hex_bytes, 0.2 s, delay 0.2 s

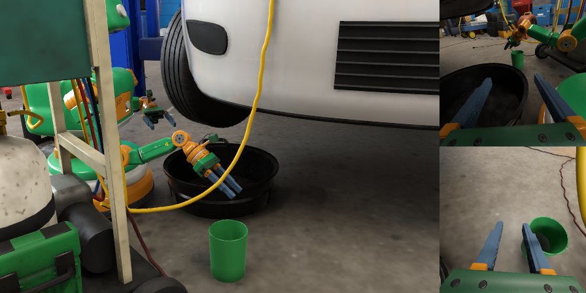R 43 513 1016, 71 59 -40, -48 -2 -88, 36. L -228 438 1453, 47 18 -87, -88 -1 -47, 80. Camera 720, 0 34 94, 100 0 0

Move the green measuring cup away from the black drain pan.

8008008008008008008DA800800800800800800000
